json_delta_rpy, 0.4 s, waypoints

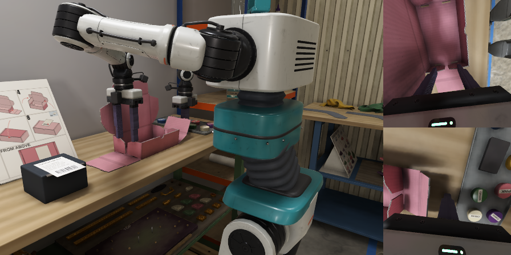R 481 -228 12, 0 -1 -100, 4 -100 0, 0. L 468 121 74, -3 0 -100, -100 -2 3, 66. Base. Camera -267 742 361, 57 -78 -26, -80 -59 1

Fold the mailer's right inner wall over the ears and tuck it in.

{"right": {"position": {"x": 1.5, "y": 7.1, "z": 20.3}, "rotation": {"roll": 0.3, "pitch": 0.3, "yaw": 0.2}}, "left": {"position": {"x": 0.5, "y": 2.8, "z": -18.8}, "rotation": {"roll": 0.1, "pitch": 1.5, "yaw": -0.1}, "grip": 0.53}, "base": {"forward": 0.0, "left": 0.1, "turn_left": 0.0}}
